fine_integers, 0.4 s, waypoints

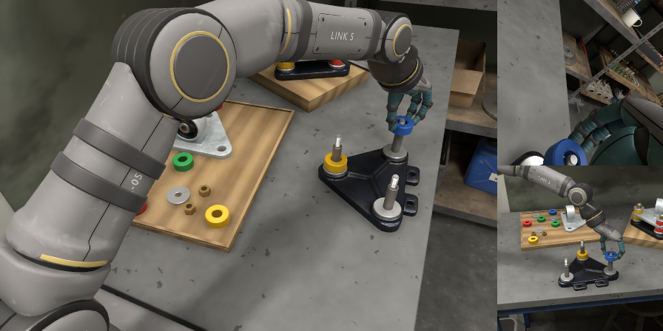R 629 -241 96, 0 0 -100, 80 -60 0, 31, tips 13 17 104, 20 61 106, 5 60 105. Base. Camera 12 -246 516, 66 34 -67, 41 -91 -6
62910,-24071,9561,-28112,-13954,-18,3105,1322,1666,10443,2029,6067,10552,474,5994,10514,0,0,0

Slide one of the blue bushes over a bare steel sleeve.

62910,-24071,7561,-28111,-13955,-20,1649,1631,5001,9195,1799,4302,10049,470,4384,9906,-15,-6,-2
